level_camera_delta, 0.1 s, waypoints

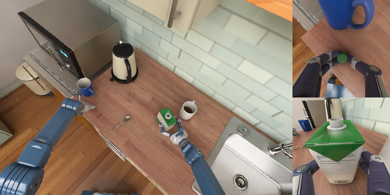R 169 838 314, -44 33 84, 88 1 47, 54, tips 0 -39 145, 12 32 146, -12 32 146. L -297 883 409, -3 91 42, 100 0 7, 17, tips 0 22 144, 12 -12 146, -12 -12 146. Camera 1830, 6 87 48, 100 -6 0

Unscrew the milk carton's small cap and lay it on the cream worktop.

R499503501498502499485t500525494i500480495m500480495 L500498500500500500485t500478491i500518492m500518492
